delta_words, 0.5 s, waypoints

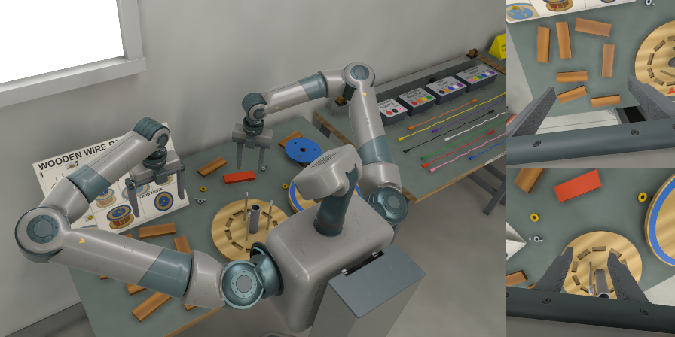R 71 1065 1108, 0 100 -2, 98 -1 -20, 62. L -196 970 838, 0 100 0, 84 0 54, 128. Base. Camera 2115, 5 69 72, 100 -8 0

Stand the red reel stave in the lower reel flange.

R left 23 down 99 away 125 tipaway 1 cw 56 open 1 L right 0 tipaway 0 B500500500
